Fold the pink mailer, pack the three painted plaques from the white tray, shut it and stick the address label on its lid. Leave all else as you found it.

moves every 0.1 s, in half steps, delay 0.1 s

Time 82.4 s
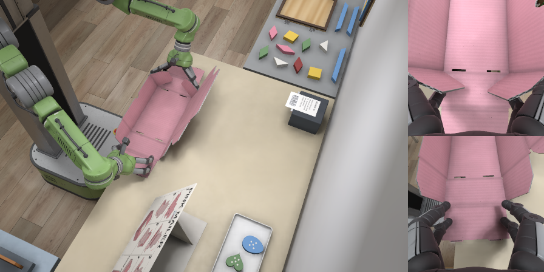C557 R453785411526575561592500461094t518445647i518555646m482557646r482443646e389707423 L485783489482588456408500538126t518601627i518397628m482446647r482552646e426710540

hold
Lm500499499
Rm500482501r500523501
hold
L500502496500500500500
Rm500481501 L497506495489500505500
Rr500524500 L496508493474500511500
L496510493469500514500
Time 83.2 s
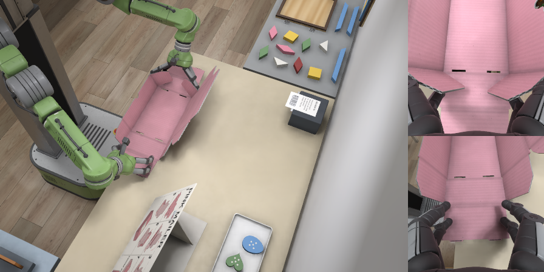C557 R453785411526575561592500461094t518445647i518555646m482557646r482443646e389707422 L485783488480586453408500538126t518601627i518397628m482445646r482553646e426710540

Rm500480501 L498508492471500510500m500502501r500501501
Rr500523501 L497508490480500505500m500503502r500502501
Rr500523501 L497506490490500503500m500505503
Rm500480501 L496506491m500504503r500501501
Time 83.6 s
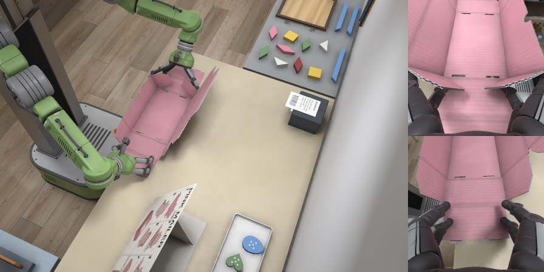C557 R453785411526575561592500461094t518445647i518555646m482556646r482445646e389707422 L484784487474573437407500538126t518601627i518397628m482446646r482555647e430711543

L496512491r500500501
L496516491m500501500r500499500
Rm500480501 L494520492501502502500m500497497r500498499
L494522492m500495497r500496499
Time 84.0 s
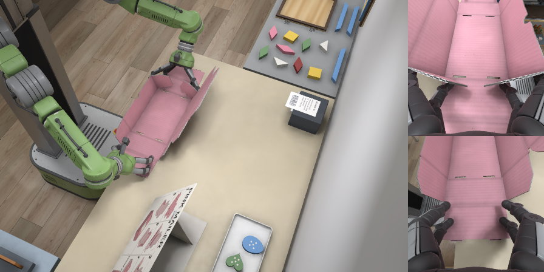C557 R453785411526575561592500461094t518445647i518555646m482554646r482446646e389707422 L485785487475572435407501537126t517601627i518397628m482448648r482556647e431711543

L495520494m500495497
Rr500520501 Lm500493497r500497500
Rm500483501 Lm500492499
Rr500519501 Lm500496501
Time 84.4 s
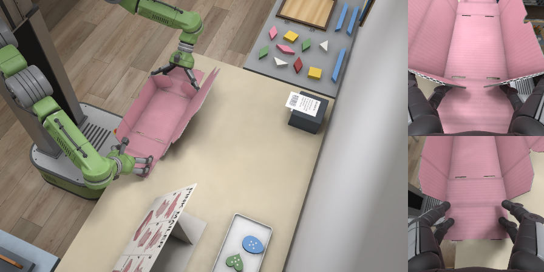C557 R453785411526575561592500461094t518445647i518555646m482553647r482447647e389707422 L484785487473572435407500538126t517601627i518395626m482446644r482556645e432711542

hold
Rm500484501 L496518493504502498500
Rr500518501 L496520491513502498500m500504503
Rm500485501 L496520491514502497500m500506504
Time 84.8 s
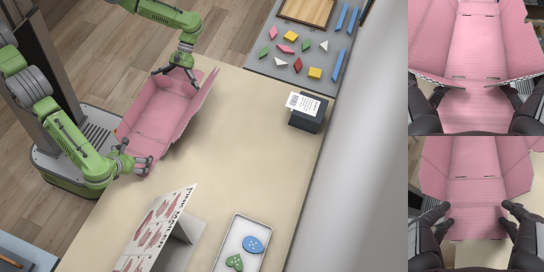C557 R453785411526575561592500461094t518445647i518555646m482553647r482447647e389707422 L484785487474572436407500537126t517601627i518395627m482446645r482556645e432711542

Rr500517501
Lm500505503
Lm500502502
Rm500486502r500516502 Lm500499501
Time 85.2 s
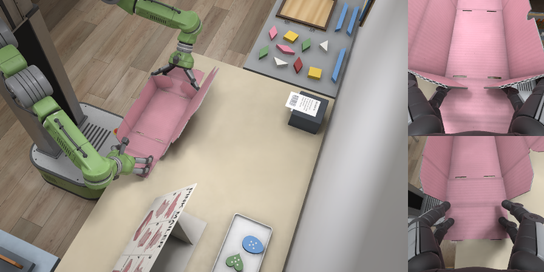C557 R453785411526575561592500461094t518445647i518555646m482553647r482447647e389707422 L485785487477576439407502537126t517601627i518396627m482449647r482557645e430711542

Lt501492508i500509508m500496500
Rr500515502 Lt501489511i500510509m500494500r500497500
R495528507m500487501 Lm500492499
Rr500514501 Li500510508m500490498
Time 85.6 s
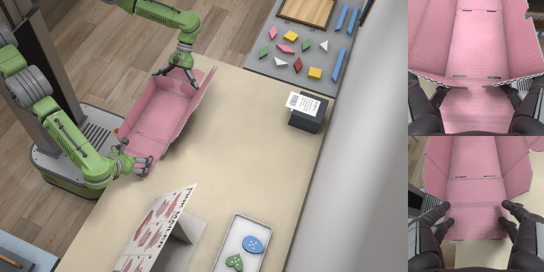C557 R453785411526575561592500461094t518445647i518555646m482553647r482447647e389707422 L485785487477576439407502537126t518596634i518396628m482448647r482557645e430711542

Rm500488501 L494522492505502506500m500488497
Lm500487497
Rm500489501r500513501 Lm500487498
hold
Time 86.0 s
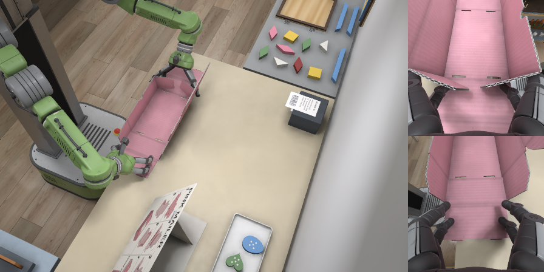C557 R453785411526575561592500461094t518445647i518555646m482553647r482447647e389707422 L484785487476576439407501538126t518593636i518401632m482446645r482556644e430711542

Rr500512501
Rm500490500
Rr500511501
Rm500491500
hold
R495518507t500496500i500504501m500496502r500506502
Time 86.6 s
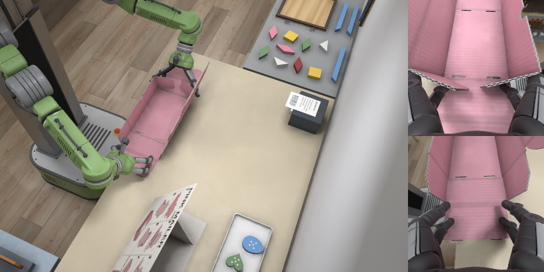C557 R453785411526575561592500461094t518445647i518555646m482553646r482447647e389707422 L484785487476576440407501538126t518593636i518401632m482445645r482556644e430711542

R495498507t500490499i500509500m500503502r500498502
R498488505506500499500t500487500i500514500m500510502r500488502
R504492504513500494500t500486500i500516499m500519500r500477499
R504504504520498490500t500482496i500518496m500523495r500474494
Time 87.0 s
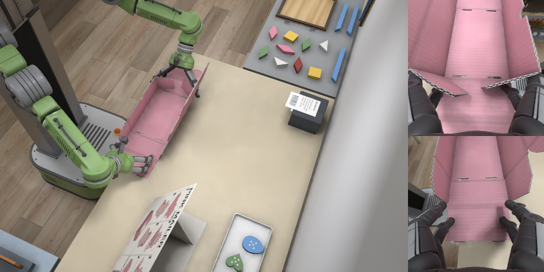C557 R452784411525574563592501461112t518436646i518564647m482558648r482445649e388707423 L485786486476576440407500538126t518593636i518402633m482440645r482557644e430711542

R503510505521498489500t500483492i500517492m500522490r500476489
R504508503518500491500t500482489i500517489m500521487r500479487
Ri500513491e502508490 Le503500496
Rt500492495 Lm500495499
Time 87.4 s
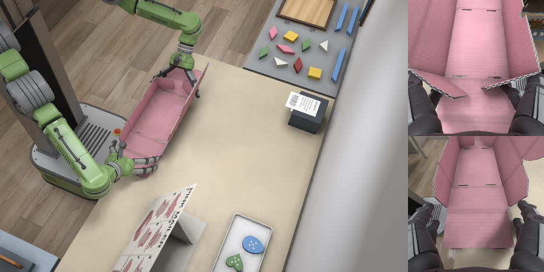C557 R453785413529562573593500462126t518415639i518585640m482585640r482415640e392705416 L485786486476576440407500538126t518592636i518402633m482440644r482557644e430711542

Rt500496497
Rt500499499
hold
hold
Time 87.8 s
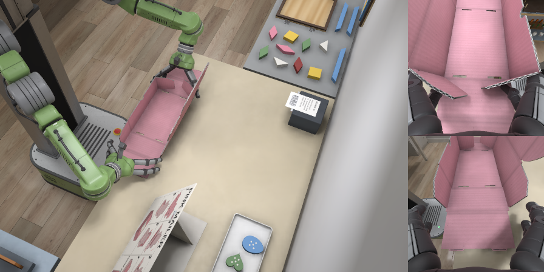C557 R453785413530562573593500462126t518407634i518593635m482593634r482407635e391706417 L485786486475576440407500538126t518592636i518402633m482439644r482557644e431711542

R502504499
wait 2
R500500500
hold
R501500502t500498498i500502498m500502498r500497498
